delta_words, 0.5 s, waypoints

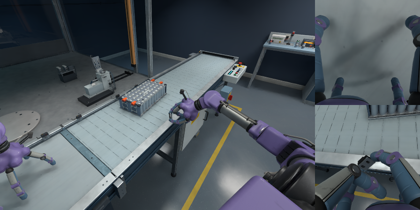R 88 596 715, -71 64 28, 70 65 30, 86, tips 0 34 121, 22 0 182, 0 140 160, -22 0 182. L -607 654 372, 0 100 0, 84 0 55, 195, tips 0 110 179, 110 0 179, 0 -110 179, -110 0 179. Camera 696, 0 58 81, 100 0 0

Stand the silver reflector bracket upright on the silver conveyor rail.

R right 12 down 16 away 6 tipnear 18 cw 15 tipleft 24 close 1t500500500i483500491m500500500r517500491 L right 0 tipaway 0
